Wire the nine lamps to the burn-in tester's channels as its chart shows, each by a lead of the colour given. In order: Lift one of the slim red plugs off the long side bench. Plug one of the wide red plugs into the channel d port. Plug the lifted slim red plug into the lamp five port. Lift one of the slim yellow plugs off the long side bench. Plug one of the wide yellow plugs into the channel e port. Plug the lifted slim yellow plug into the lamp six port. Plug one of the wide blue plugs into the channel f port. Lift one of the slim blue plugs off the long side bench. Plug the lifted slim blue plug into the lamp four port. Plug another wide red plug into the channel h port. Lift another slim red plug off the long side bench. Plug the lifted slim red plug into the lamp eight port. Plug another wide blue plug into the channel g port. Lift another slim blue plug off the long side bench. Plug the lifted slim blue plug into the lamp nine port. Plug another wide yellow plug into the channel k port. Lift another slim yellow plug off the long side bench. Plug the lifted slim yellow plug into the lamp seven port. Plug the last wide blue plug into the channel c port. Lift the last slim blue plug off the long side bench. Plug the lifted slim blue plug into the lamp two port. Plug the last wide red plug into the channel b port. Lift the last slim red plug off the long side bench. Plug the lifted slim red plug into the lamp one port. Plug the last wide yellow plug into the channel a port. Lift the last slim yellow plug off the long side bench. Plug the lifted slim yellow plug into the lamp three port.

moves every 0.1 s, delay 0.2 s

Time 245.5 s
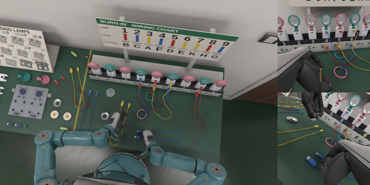C576 R511833260474597500498500600000t521544580i518546624m506544574e593774212 L488816285563577503505500400011t517471606i517434608m506456574e387789254

R504483499
hold
hold
hold
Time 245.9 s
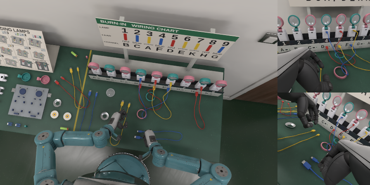C576 R513824259474597500498500600000t521544580i518548624m506544574e596769212 L488816285563577503505500400011t517471606i517434608m506456574e387789254

hold
hold
R501500501
hold
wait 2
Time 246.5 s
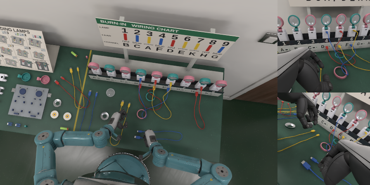C576 R513824260474597499498500600000t521544580i518548625m506544574e596769212 L488816285563577503505500400011t517471606i517434608m506456574e387789254

Rt500500502i499503501
Rt499498518i498517504
Rt497481538i497538503
Rt495458540i498543500
Rt496448524i500540496
Rt497463507i500527495
